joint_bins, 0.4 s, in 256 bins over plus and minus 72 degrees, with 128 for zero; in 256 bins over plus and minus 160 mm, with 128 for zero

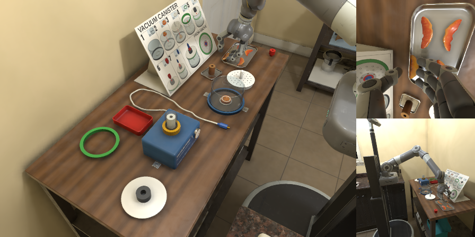R joints 2 63 -47 93 59 56 80, 613 -332 36, 23 0 -97, -97 -3 -23, 32, tips 0 -45 176, 30 11 178, 0 11 178, -30 11 178. Torso joints 856. Base. Camera 246 751 776, 35 -59 -73, -86 -51 0

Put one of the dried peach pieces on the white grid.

132 123 133 132 140 124 117 52 128 128 128 128 128 128 128 127 127 128 128 128 128 128 128 128
